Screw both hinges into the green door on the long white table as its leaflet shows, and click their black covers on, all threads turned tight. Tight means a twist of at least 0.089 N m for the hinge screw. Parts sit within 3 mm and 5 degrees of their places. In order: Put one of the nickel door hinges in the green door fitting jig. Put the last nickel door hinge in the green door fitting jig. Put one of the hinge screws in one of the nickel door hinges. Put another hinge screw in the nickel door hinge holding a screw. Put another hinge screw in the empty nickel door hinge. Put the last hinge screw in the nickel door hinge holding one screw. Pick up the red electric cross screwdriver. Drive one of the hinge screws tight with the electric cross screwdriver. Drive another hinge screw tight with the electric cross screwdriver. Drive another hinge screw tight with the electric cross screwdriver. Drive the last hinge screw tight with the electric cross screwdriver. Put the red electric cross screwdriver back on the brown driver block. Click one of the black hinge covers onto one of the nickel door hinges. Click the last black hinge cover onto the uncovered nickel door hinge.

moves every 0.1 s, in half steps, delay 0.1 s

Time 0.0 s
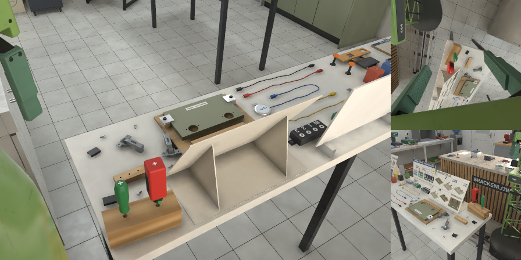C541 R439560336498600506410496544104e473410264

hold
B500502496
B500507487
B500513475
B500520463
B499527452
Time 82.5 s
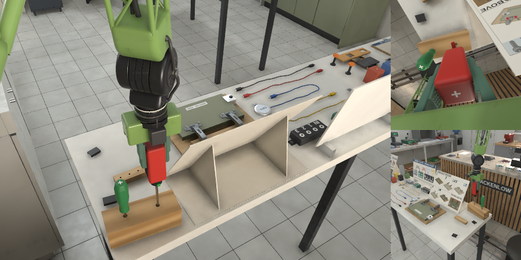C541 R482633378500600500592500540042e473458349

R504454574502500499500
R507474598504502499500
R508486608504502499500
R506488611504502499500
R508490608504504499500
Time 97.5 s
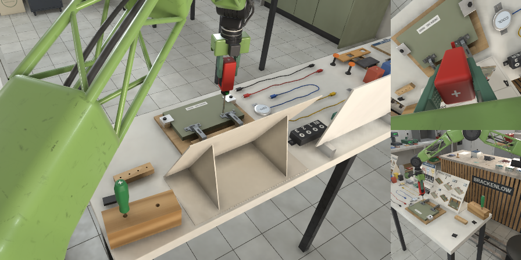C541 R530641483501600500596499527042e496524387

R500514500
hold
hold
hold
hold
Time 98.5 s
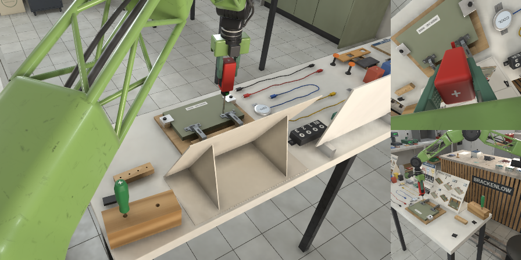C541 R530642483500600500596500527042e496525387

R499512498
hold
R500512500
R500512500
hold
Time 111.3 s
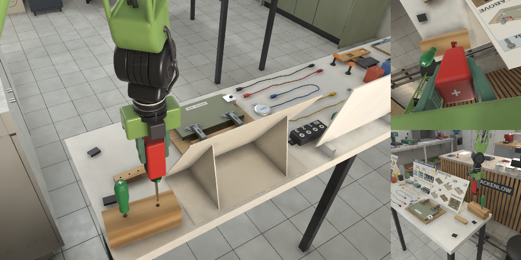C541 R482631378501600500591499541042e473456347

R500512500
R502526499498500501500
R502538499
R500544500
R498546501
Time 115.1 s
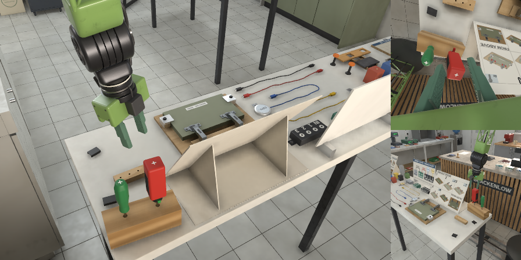C541 R470626388517599503549489587035e456454348

R464538513491444484500
R466540510491444484500
R465542509492442486500
R463548509492444486500
R464556507492446488500
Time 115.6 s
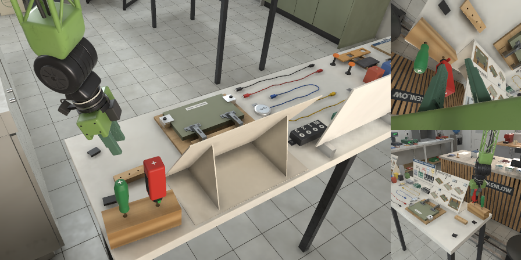C541 R459637391529595508495494600034e442463359

R462566507493448490500
R464578507494458493500
R464588507497478497500
R470594505
R476598503
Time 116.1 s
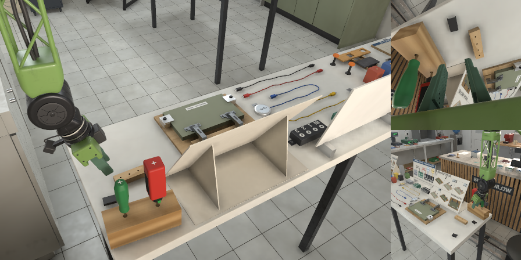C541 R450658393532594513460501592034e431481374

R486596502
R492590500
R494572500
R496548501
R500526500
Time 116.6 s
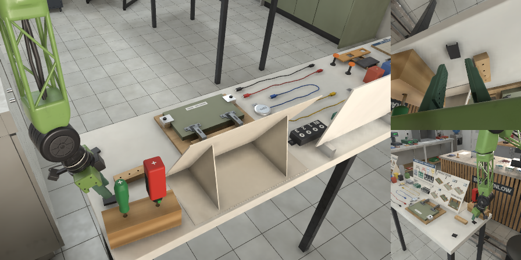C541 R446682393532594513461501592034e426505388

hold
hold
hold
hold
R504512501500504500500
R506524500500506500500
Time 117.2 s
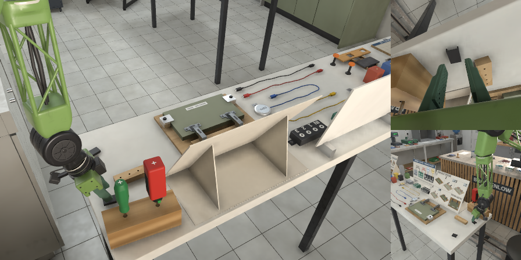C541 R446684393532594513461500592034e426509390

R504530501500506500500
R502528499
R502520499
R500510500
R500504500
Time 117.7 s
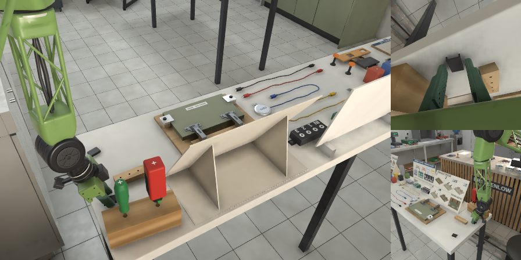C541 R447690393532594512464500593034e426516393

hold
hold
R500500500500500500479
hold
hold
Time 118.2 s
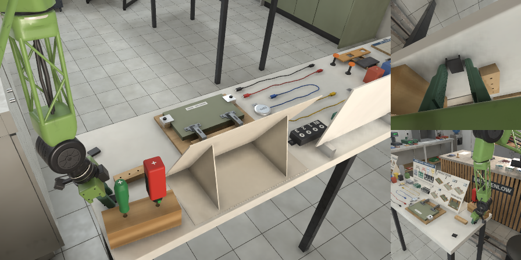C541 R448691393532594512464500593031e426516393

hold
hold
hold
R499494498
R502486501
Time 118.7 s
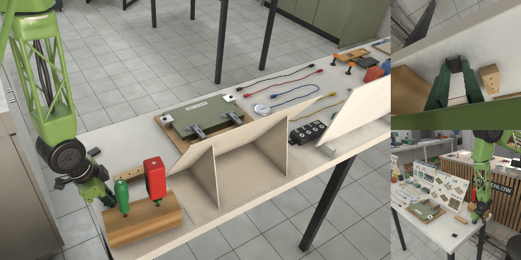C541 R448691393532594512464500593023e426516393

R513468509
R527452521
R550448535
R569456550
R580466557
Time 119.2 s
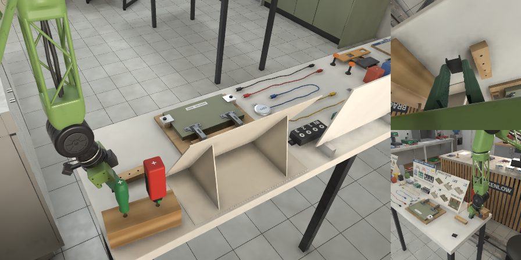C541 R454681397532594512464500593023e433507389

R581472559
R581476561501496502500
R580480564501490504500
R580482564503480510500
R578484564503468511500
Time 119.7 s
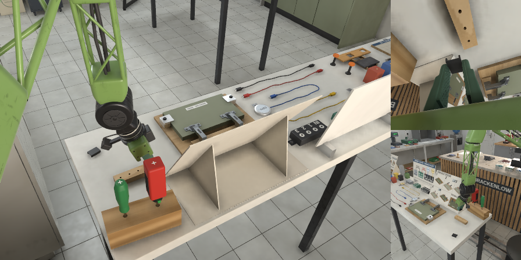C541 R475674414530594513461500592023e454500386

R577486567504458513500
R575488567504452513500
R577488567503446511500
R575490567503444510500
R567492563504446505500
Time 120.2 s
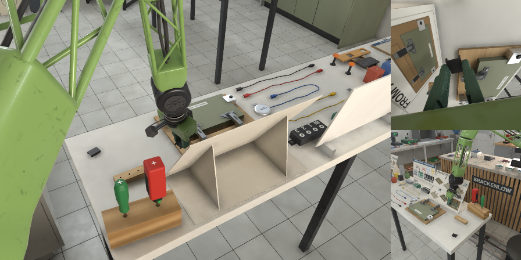C541 R498670434510597524425491565023e479500381

R560494559505448503500
R560496559507448502500
R567500561507442502500
R570506567506438498500
R572510566507438496500
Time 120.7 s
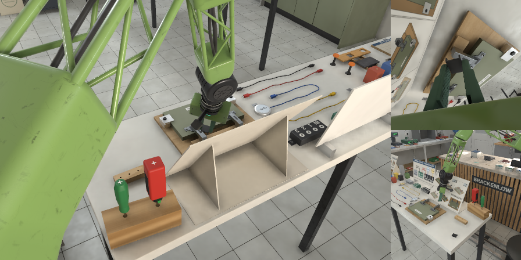C541 R516670451493595529402488518023e497507379

R573514568509438495500
R575516567510440493500
R572518564510444491500
R564518560509452489500
R552516549508464491500
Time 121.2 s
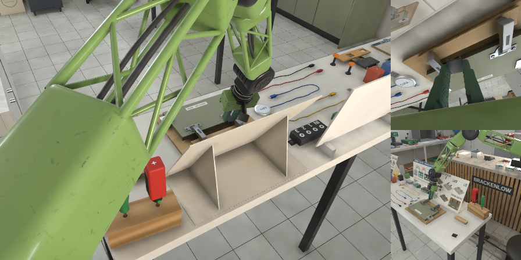C541 R535674469483594528408495461023e512526381

R535512533507478494500
R520506519503490497500
R507502508501496498500
hold
hold
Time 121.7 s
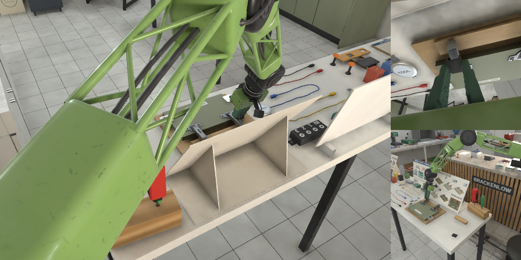C541 R542676476482594529415500448023e516536383

hold
R495504506
R491508513
R493514511
R497516505
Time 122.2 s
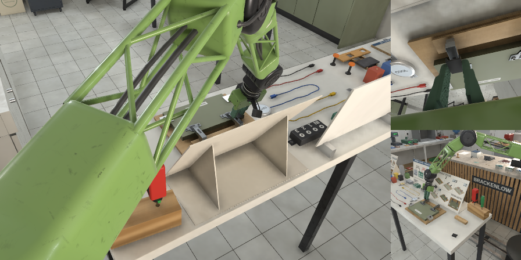C541 R541677477482594529415500447023e515537383

R501512502
R501508502
hold
R500500500
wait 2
R500506500
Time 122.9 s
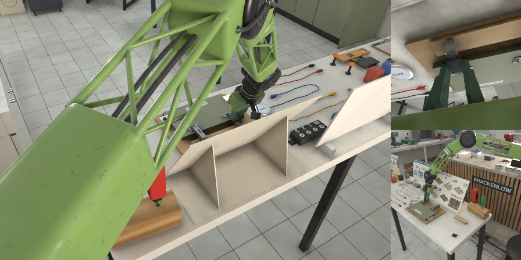C541 R541680478482594529415500448023e515540384

R500514500
R499516502
R498518501
R499520502
R499522502
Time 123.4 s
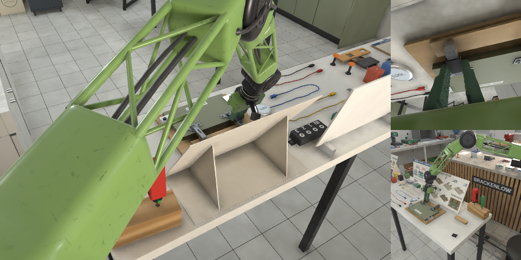C541 R541680478482594530415500448023e515541384

R499524502
R499522502
R498516501
R500508500
R500502500
R499498498
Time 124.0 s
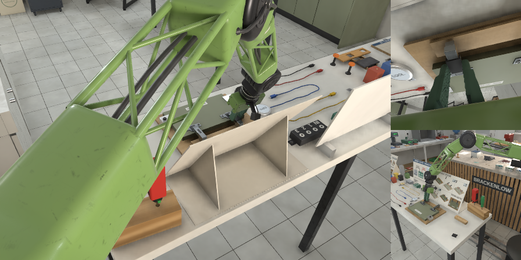C541 R541680478482594530415500448023e515541384

R499496498
hold
hold
R500498500
R500500500500500500512
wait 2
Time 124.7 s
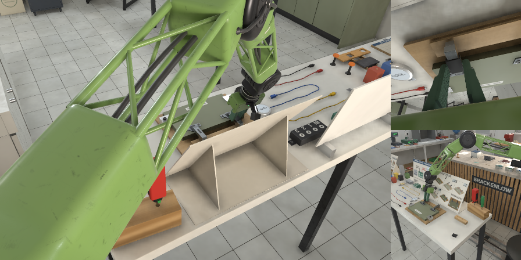C541 R541680478482594530415500448031e515541384

hold
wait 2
R500494500
R498484501500502500500
R494460500500506500500
R485436498502510499500
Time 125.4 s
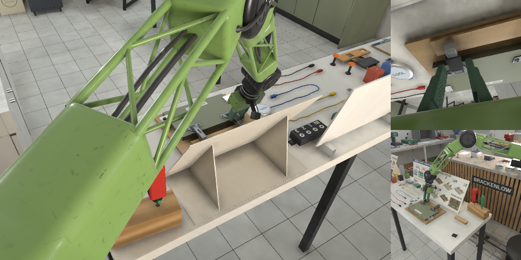C541 R541679478482594530415500448036e515539384

R459428496502518501500
R431434494503526503500
R410452492501530502500
R402468488499530502500
R398482489501532504500
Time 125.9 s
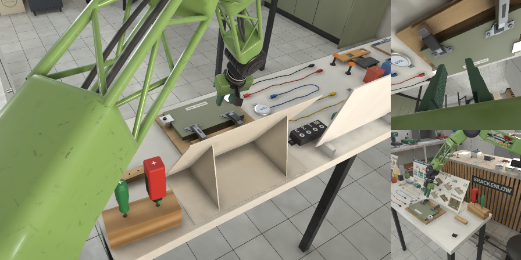C541 R529663477487593534407500463036e504519382

R398492487501534504500
R397498485501534502500
R397502483501534502500
R400506480502536501500
R401512476502536499500
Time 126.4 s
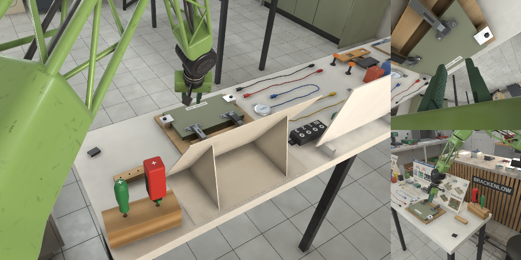C541 R499660472497592538400498498036e483507384

R402516473502536499500
R403518471504536499500
R406522466503534497500
R407528463505532496500
R409532461505532494500
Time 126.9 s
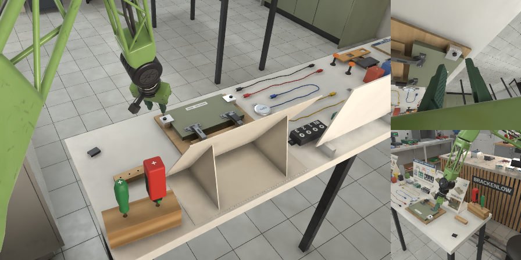C541 R475663465510591540404498529036e459503387

R410532458505532494500
R412532458507528494500
R414534459508526493500
R414536457508524491500
R414538457508520491500
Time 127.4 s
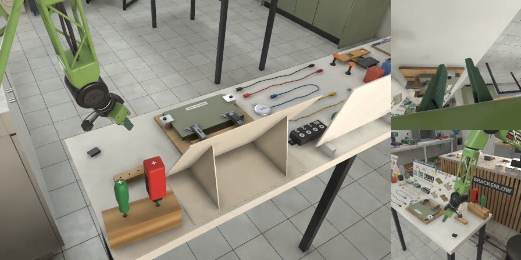C541 R448672452527587540418499557036e432508390

R417534460508516491500
R424532464506514492500
R442528474505510494500
R466518483503506497500
R487508491
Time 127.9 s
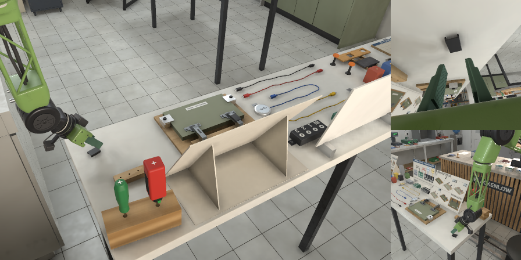C541 R428681443539583541427500568036e408517391

hold
hold
hold
R502514506
R504526507
R504532505
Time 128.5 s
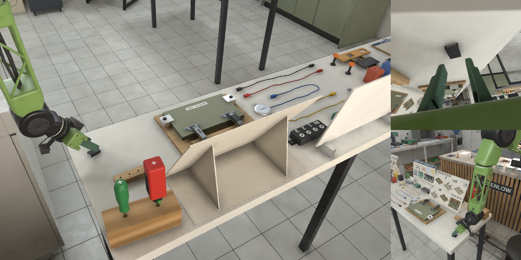C541 R425683441540582541428500569036e405519391

R502526501
R500520500
R500512500
R500504500
hold
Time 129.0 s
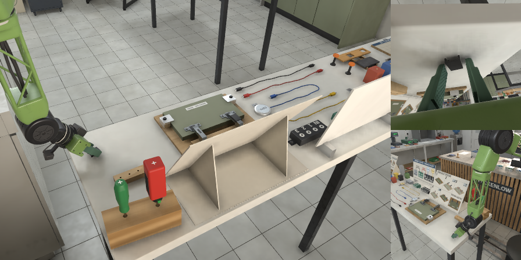C541 R426690442540582541428501569036e405525393

R501500502500498500477
hold
R500500500
hold
hold
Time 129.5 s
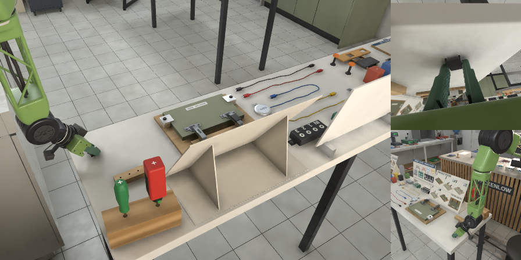C541 R426690442540582541427500569024e406525393

hold
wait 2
R500496500
R504492501
R520484502494496500500
R539478503486490502500
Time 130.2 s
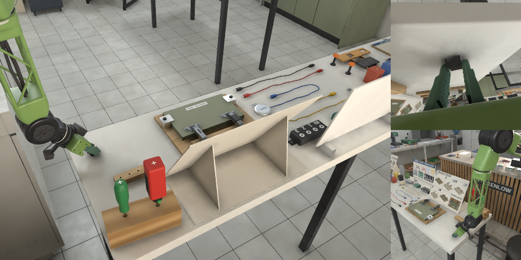C541 R426689442540582541427500569023e406524393

R557476504478482504500
R568478504475476506500
R567482507477474507500
R556486506481474508500
R548488506484474509500
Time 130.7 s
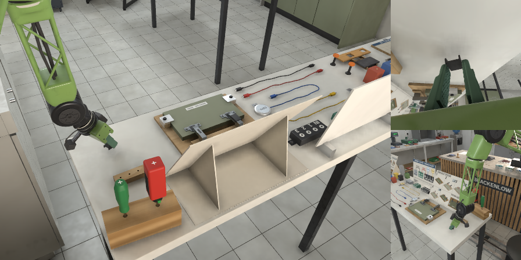C541 R441683444531590532416510554023e425515393

R545486503484474509500
R539488503490478507500
R526492505495484506500
R522496504497486505500
R522494504497486505500
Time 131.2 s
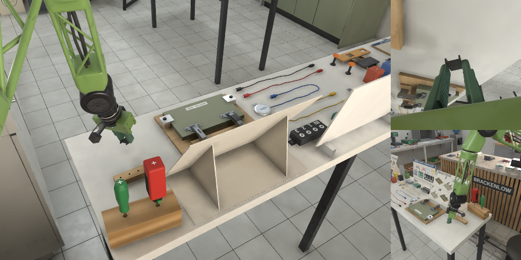C541 R452680445518595526406509533023e441511391

R522492504496486507500
R522494504496486507500
R521494502497484505500
R529492506498480507500
R547486511502468512500
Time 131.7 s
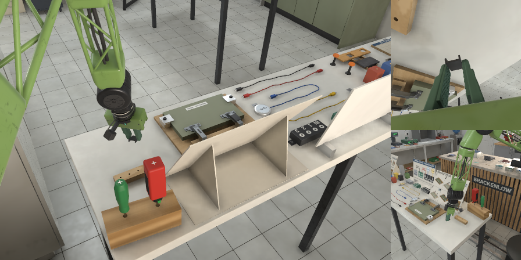C541 R458679446509596525402504519023e450509390

R564482512505458515500
R560482511508460514500
R547486511512468511500
R541490513513474509500
R543490510512474507500
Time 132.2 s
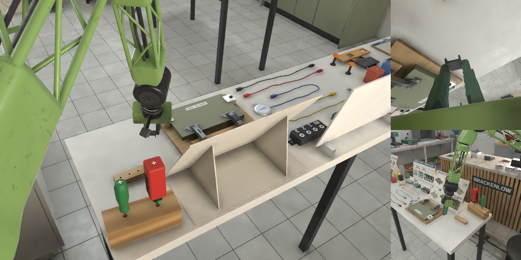C541 R472675449490595530401494487023e470508387

R549490510516474506500
R554490513522472504500
R561490515524470503500
R572494516526472503500
R587500518527474500500
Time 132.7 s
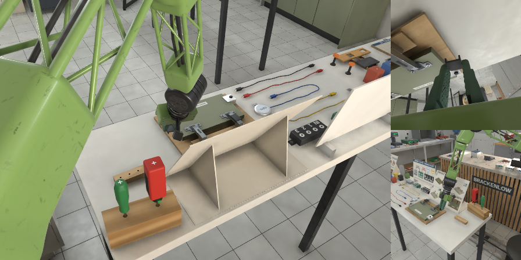C541 R486672453476588541408494460023e487510384

R588508515518484499500
R579516512508494500500
R559514509
R539512505
R518506503
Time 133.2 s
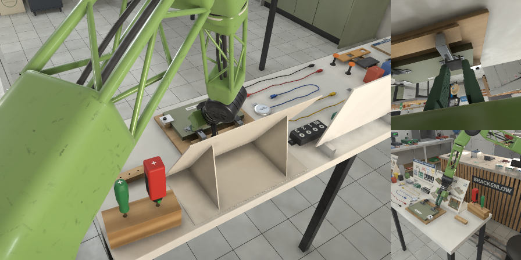C541 R506674457470582549414500448023e506518381

R506502500
R502500499
hold
hold
R495502506
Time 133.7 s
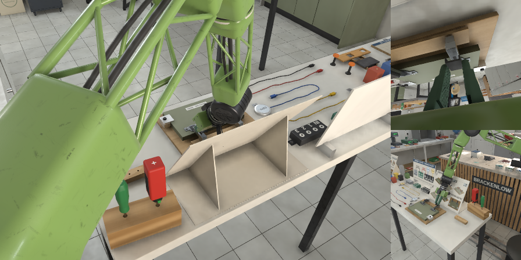C541 R509675457470582549414500448023e507519380

R491508513
R491512513
R497514509
R499512504500502500500
R499512502
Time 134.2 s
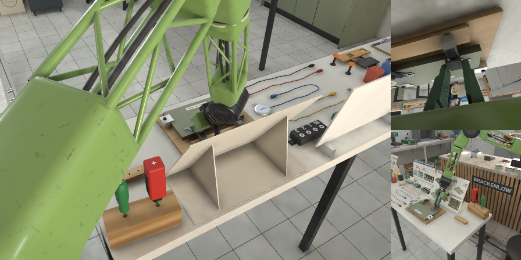C541 R508678460470582549414500449023e506522382

hold
hold
R498504499
hold
R495504497
R498502499
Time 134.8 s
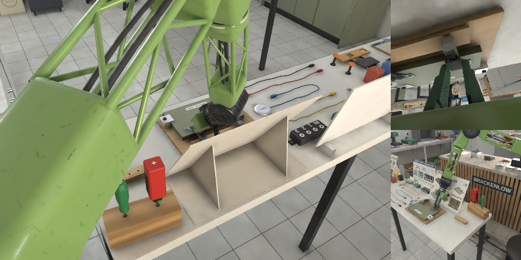C541 R508678460471582550414500449023e506522382

hold
hold
R498508501
R499516502
R499516502
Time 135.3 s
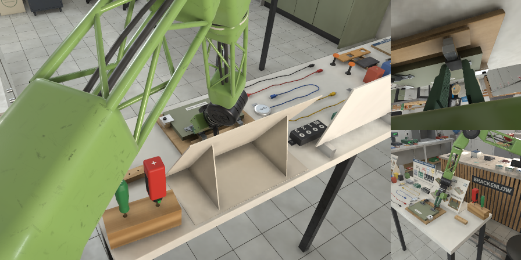C541 R508679460471582550414500449023e506523383

R497518503
R497520503
R497522505
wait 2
R497516503
R498508501
R498504501
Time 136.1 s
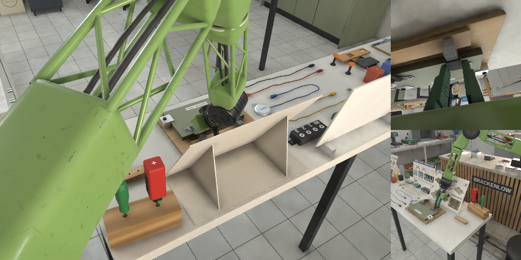C541 R508679460471582550414501449023e506524383

R500500500
R499498498
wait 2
R500490500
R500480500
R500472500
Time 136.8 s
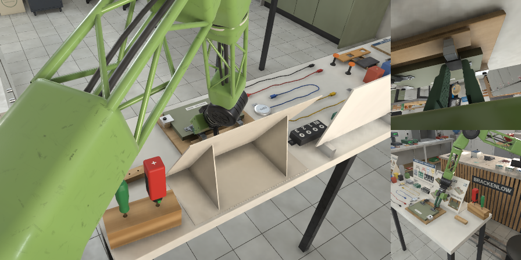C541 R508679460471582549414500449024e506523383

R499476498
R500494500
hold
hold
hold
